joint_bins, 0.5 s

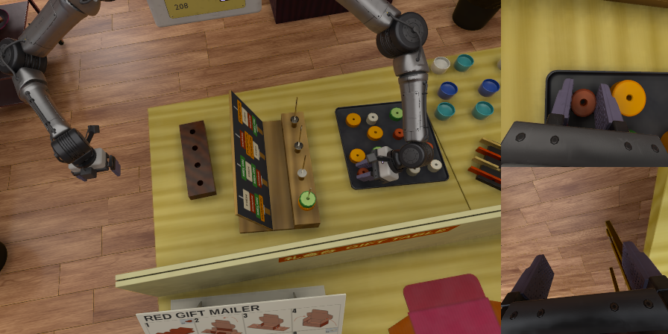R joints 5 61 -24 112 57 -86 31, 376 -413 88, 0 0 -100, 0 100 0, 94. L joints 46 51 -71 58 120 -74 66, 492 398 29, -14 -66 -74, -98 21 0, 31. Torso joints 432. Base. Camera 877 36 1047, -41 1 -91, 15 99 -5

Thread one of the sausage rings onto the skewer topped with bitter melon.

128 128 128 128 128 128 128 255 140 148 133 173 124 128 167 75 128 128 128 128
